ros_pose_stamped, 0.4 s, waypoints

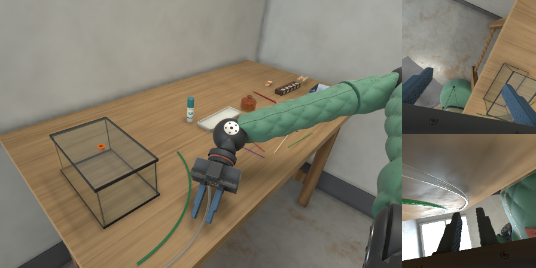R 417 -245 35, -22 84 -50, -97 -25 0, 24. L 865 51 359, 0 0 -100, 0 -100 0, 110. Camera 226 69 486, 46 -70 -54, -81 -58 6
right_pose: {position: {x: 0.4170, y: -0.2454, z: 0.0347}, orientation: {x: -0.685, y: 0.531, z: 0.395, w: 0.305}}
right_gripper: {position: 0.0240}
left_pose: {position: {x: 0.8645, y: 0.0508, z: 0.3592}, orientation: {x: 1.000, y: 0.000, z: -0.001, w: 0.000}}
left_gripper: {position: 0.1100}

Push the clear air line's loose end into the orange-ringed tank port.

right_pose: {position: {x: 0.4167, y: -0.2470, z: 0.0346}, orientation: {x: -0.685, y: 0.530, z: 0.395, w: 0.305}}
left_pose: {position: {x: 0.8645, y: 0.0504, z: 0.3592}, orientation: {x: 1.000, y: 0.000, z: 0.000, w: 0.000}}
